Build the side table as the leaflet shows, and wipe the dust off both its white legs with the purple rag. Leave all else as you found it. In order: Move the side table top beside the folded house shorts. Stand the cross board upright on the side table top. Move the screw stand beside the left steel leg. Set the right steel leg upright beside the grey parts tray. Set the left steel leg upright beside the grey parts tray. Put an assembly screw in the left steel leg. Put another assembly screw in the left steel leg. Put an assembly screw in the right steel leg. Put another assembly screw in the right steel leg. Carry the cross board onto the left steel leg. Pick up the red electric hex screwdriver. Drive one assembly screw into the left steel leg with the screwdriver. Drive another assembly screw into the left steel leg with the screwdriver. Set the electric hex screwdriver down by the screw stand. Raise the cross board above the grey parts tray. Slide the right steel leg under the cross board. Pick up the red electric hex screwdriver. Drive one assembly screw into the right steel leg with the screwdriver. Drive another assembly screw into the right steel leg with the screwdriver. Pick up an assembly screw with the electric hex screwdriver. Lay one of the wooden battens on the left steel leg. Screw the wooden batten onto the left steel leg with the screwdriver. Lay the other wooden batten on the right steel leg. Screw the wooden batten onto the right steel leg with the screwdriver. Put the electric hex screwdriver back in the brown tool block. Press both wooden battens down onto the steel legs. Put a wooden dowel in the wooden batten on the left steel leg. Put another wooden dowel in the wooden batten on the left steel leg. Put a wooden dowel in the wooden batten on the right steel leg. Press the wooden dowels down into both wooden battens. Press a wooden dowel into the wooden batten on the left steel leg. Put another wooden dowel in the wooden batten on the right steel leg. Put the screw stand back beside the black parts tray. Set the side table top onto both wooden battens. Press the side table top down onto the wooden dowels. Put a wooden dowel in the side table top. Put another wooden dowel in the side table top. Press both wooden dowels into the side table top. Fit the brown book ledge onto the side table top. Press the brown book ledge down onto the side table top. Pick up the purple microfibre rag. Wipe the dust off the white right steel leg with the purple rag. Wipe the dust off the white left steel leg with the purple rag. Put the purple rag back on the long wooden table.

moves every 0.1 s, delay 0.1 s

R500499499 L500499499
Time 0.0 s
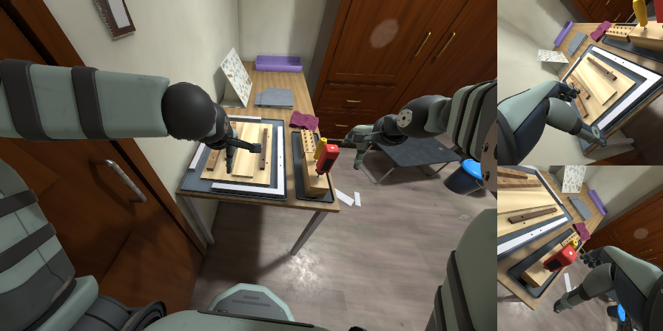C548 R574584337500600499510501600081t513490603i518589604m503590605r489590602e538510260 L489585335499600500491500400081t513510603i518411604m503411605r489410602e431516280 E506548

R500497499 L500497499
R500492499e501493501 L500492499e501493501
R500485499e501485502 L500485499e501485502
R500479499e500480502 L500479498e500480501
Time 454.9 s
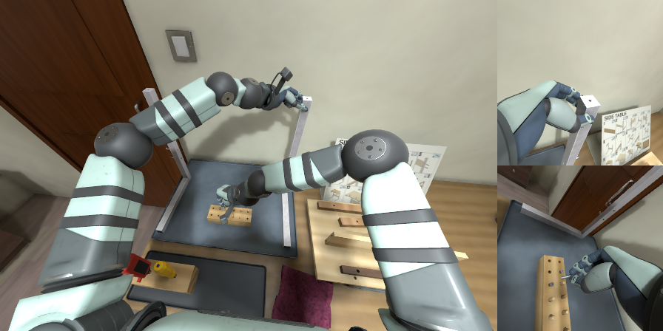C548 R484640329486599496436494576000t513534603i520543605m505544604r492534549e566550299 L544566371588547490488500401019t512478604i519446606m504446605r492464547e442555311 E506548

R559484510493510516500
R558485510494510517500
R559487510494509517500
R560490510494508518500r499501500
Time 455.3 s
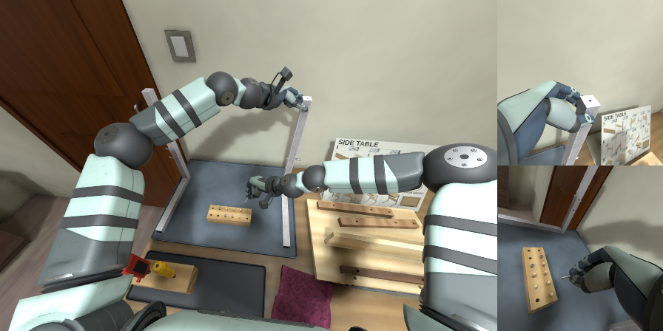C548 R505633333464593491449488585000t513534603i520543605m505544604r492535547e589553292 L544566371588547490488500401019t512478604i519446606m504446605r492464547e441555311 E506548

R560493511495508520500
R560495511495508521500
R560495510495507520500e533529466
R559495510495507520500
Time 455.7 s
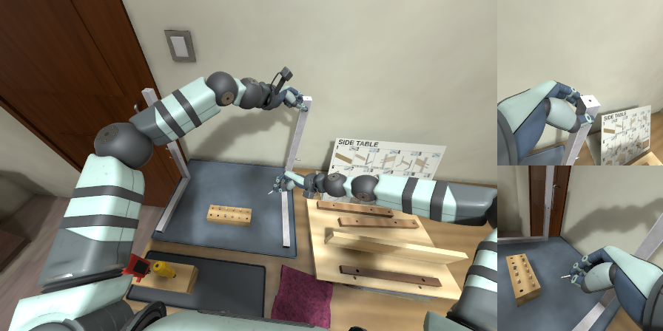C548 R534629339435575490466482592000t513534603i520543605m505543604r491536547e615566271 L543566371587547490488500401019t512478604i519446606m504446605r492464547e441555311 E506548

R558495511495507521500
R555496513495507521500
R550496516495508521500
R539497523494509522500
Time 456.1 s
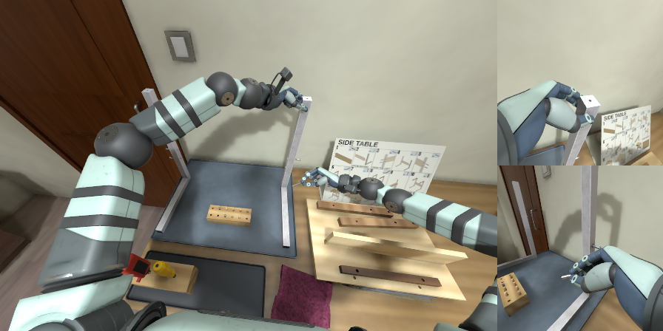C548 R558627345414550494482481597000t513534603i520543605m505543604r491536547e620576264 L543566371587547490488500401019t512478604i519446606m504446605r492464547e441555312 E506548

R528499531494510523500
R518500534494510522500
R512500532495510520500
R507500523496507515500
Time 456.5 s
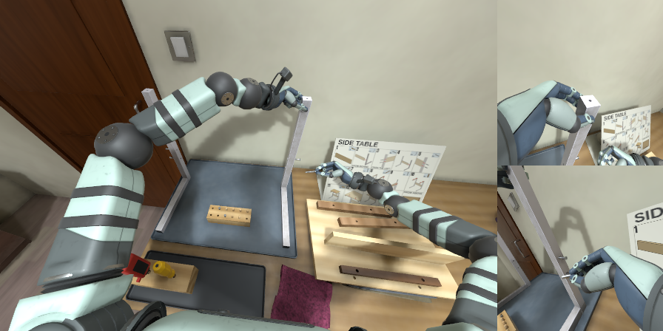C548 R570625359402520503501488599000t513534603i520543605m505543604r491536547e615591270 L543566371587547490488500401019t512478604i519446606m504446605r492464547e441555311 E506548

R503500512498504509500
hold
hold
hold
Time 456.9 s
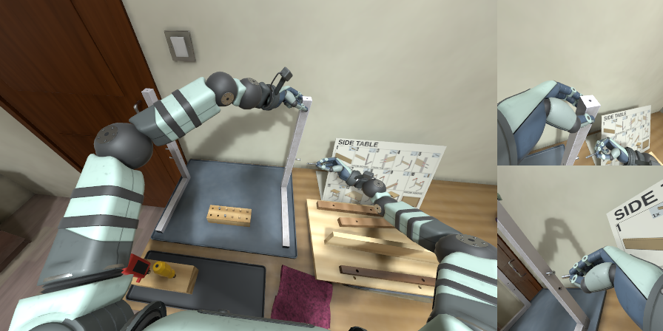C548 R572625364401508508507491599000t513534603i520543605m505543604r491536547e612595272 L543566371587547490488500401019t512478604i519446606m504446605r492464547e441555311 E506548

hold
hold
hold
hold
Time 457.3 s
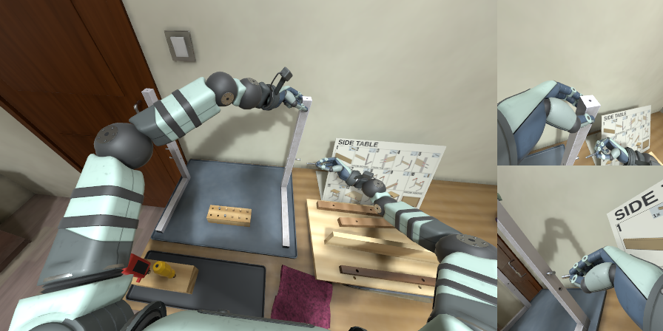C548 R571625364401508508507491599000t513534603i520543605m505543604r491536547e613595272 L543566371587547490488500401019t512478604i519446606m504446605r492464547e441555311 E506548

hold
hold
R497498500
hold
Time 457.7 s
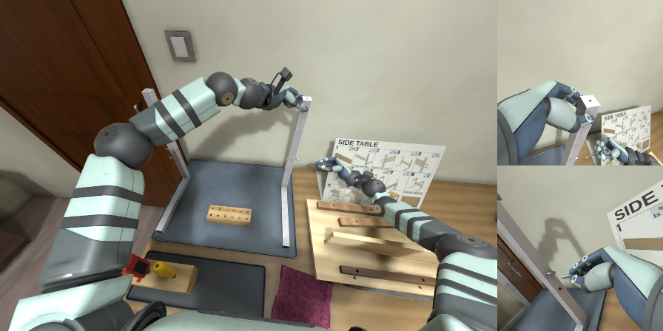C548 R571625364401508508507491599000t513534603i520543605m505543604r491536547e612595272 L543566371587547490488500401019t512478604i519446606m504446605r492464547e441555311 E506548

R497499499
hold
hold
hold
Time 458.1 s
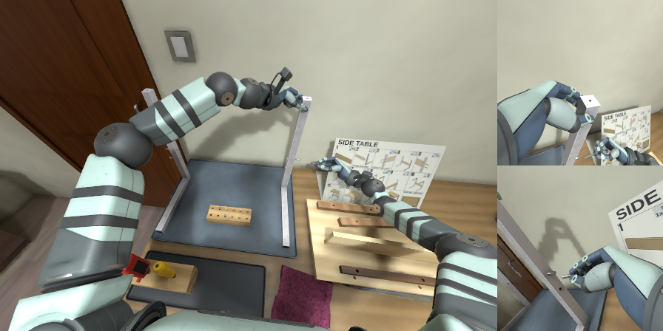C548 R571625364401508508507491599000t513534603i520543605m505543604r491536547e612595272 L543566371587547490488500401019t512478604i519446606m504446605r492464547e441555311 E506548

hold
hold
hold
hold
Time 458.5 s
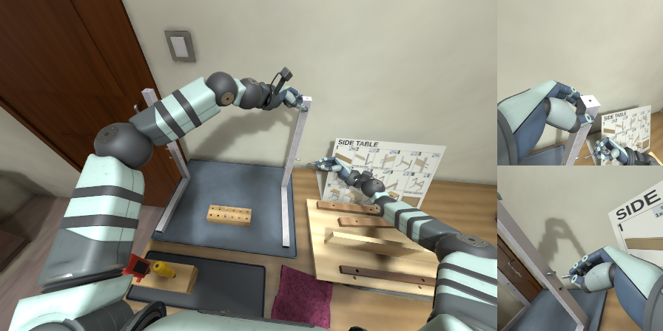C548 R571625364401508508507491599000t513534603i520543605m505543604r491536547e612595272 L543566371587547490488500401019t512478604i519446606m504446605r492464547e441555311 E506548

hold
hold
hold
hold
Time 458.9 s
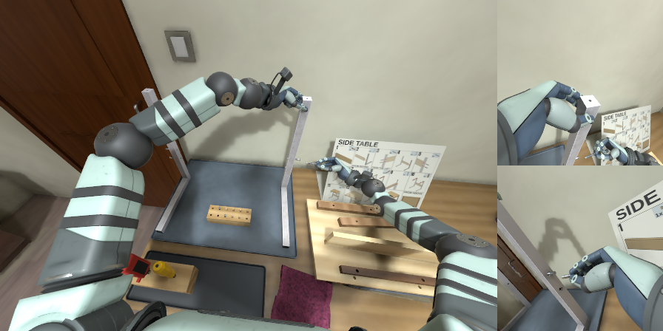C548 R571625364401508508507491599000t513534603i520543605m505543604r491536547e612595272 L543566371587547490488500401019t512478604i519446606m504446605r492464547e441555311 E506548

hold
hold
hold
hold
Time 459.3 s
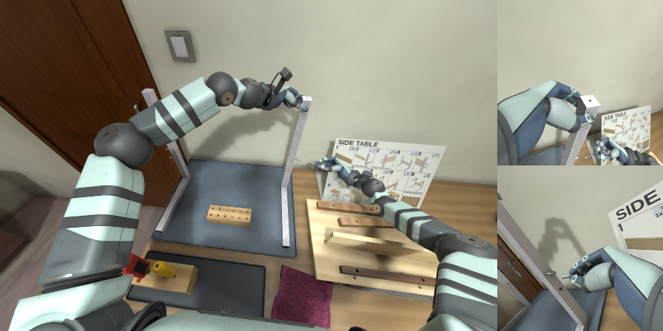C548 R571625364401508508507491599000t513534603i520543605m505543604r491536547e612595272 L543566371587547490488500401019t512478604i519446606m504446605r492464547e441555311 E506548

hold
hold
hold
hold
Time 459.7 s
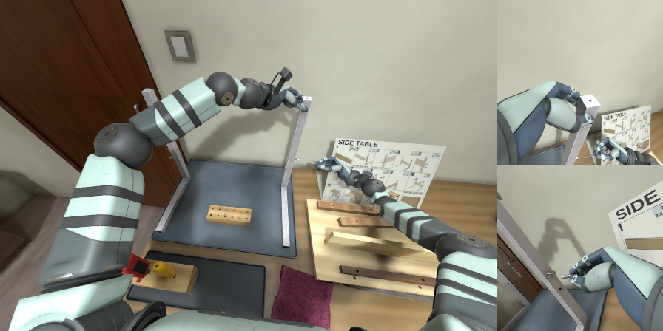C548 R571625364401508508507491599000t513534603i520543605m505543604r491536547e612595272 L543566371587547490488500401019t512478604i519446606m504446605r492464547e441555311 E506548

hold
hold
hold
hold
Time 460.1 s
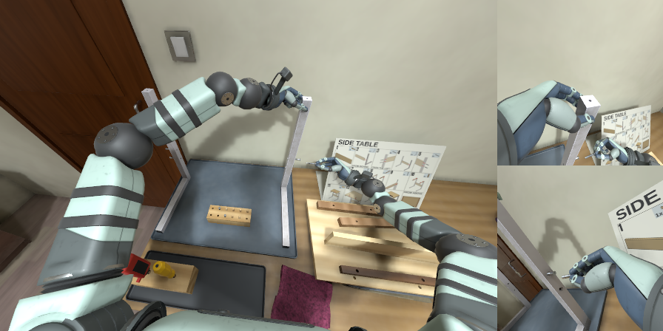C548 R571625364401508508507491599000t513534603i520543605m505543604r491536547e612595272 L543566371587547490488500401019t512478604i519446606m504446605r492464547e441555311 E506548

hold
hold
hold
hold
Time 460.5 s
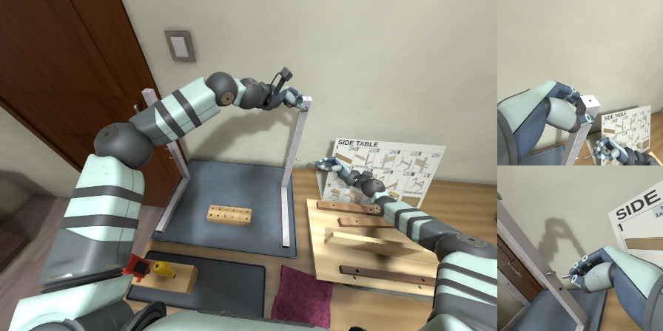C548 R571625364401508508507491599000t513534603i520543605m505543604r491536547e612595272 L543566371587547490488500401019t512478604i519446606m504446605r492464547e441555311 E506548

hold
hold
hold
hold
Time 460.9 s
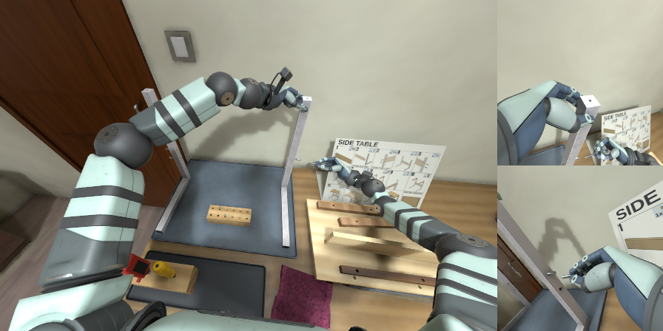C548 R571625364401508508507491599000t513534603i520543605m505543604r491536547e612595272 L543566371587547490488500401019t512478604i519446606m504446605r492464547e441555311 E506548

hold
hold
hold
hold
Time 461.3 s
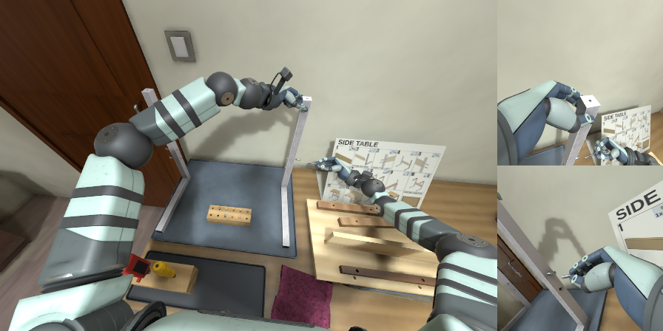C548 R571625364401508508507491599000t513534603i520543605m505543604r491536547e612595272 L543566371587547490488500401019t512478604i519446606m504446605r492464547e441555311 E506548

hold
hold
hold
hold
